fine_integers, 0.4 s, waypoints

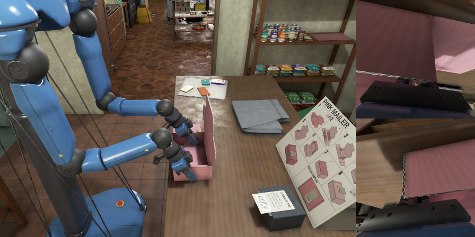R 522 -128 824, 49 3 -87, -6 100 -1, 13. L 534 92 825, 57 3 -82, -5 100 0, 27. Base. Camera 504 -820 1571, -4 83 -56, 100 3 -2
52169,-12811,82392,-843,26240,134,1303,53359,9235,82502,-613,25353,213,2651,0,0,0

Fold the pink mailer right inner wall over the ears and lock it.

52302,-12764,82258,-818,26166,105,632,52438,9471,87885,-975,25343,-1845,2651,-3,21,7
